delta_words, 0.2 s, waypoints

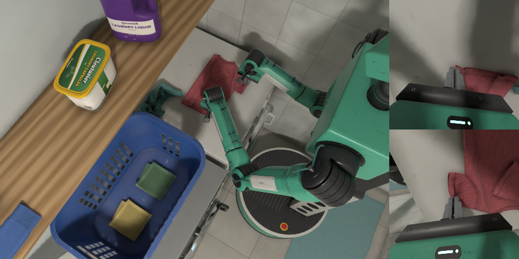R 241 1368 789, -1 100 2, -86 -2 51, 3. L 61 1383 617, -1 100 1, -87 -1 50, 3. Base. Camera 1403, -2 93 36, 100 2 0

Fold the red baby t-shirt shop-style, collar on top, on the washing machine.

R left 5 up 12 away 3 tipaway 1 tipleft 1 open 2 L left 2 up 5 away 1 tipaway 0 open 2 B500500500
